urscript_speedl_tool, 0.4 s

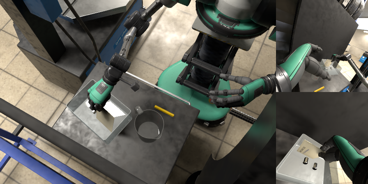R -179 928 327, -18 97 -17, -67 -24 -70, 0, tips 15 43 125, 20 52 125, 5 53 125, -11 44 119, -27 51 109. L 250 729 333, -84 39 37, 51 36 78, 95, tips 15 8 124, 21 -101 125, 4 -102 125, -13 -102 122, -28 -101 104. Camera 1826, -2 92 39, 100 3 0

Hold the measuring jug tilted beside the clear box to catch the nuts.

speedl(in_tool([-0.026, 0.042, -0.055, 0.34, -0.01, 0.75]), a=5) # right
rq_move(255) # right
set_thumb([0.002, 0.005, -0.007]) # right
set_index([-0.002, -0.003, -0.003]) # right
set_middle([0.000, 0.000, 0.000]) # right
set_ring([0.000, 0.000, 0.000]) # right
set_little([0.000, 0.000, 0.000]) # right
speedl(in_tool([0.000, 0.000, 0.000, 0.00, 0.00, 0.00]), a=5) # left
rq_move(101) # left
set_thumb([0.000, -0.038, 0.001]) # left
set_index([0.000, 0.036, 0.001]) # left
set_middle([0.000, 0.038, 0.000]) # left
set_ring([0.000, 0.038, 0.000]) # left
set_little([0.001, 0.029, 0.007]) # left
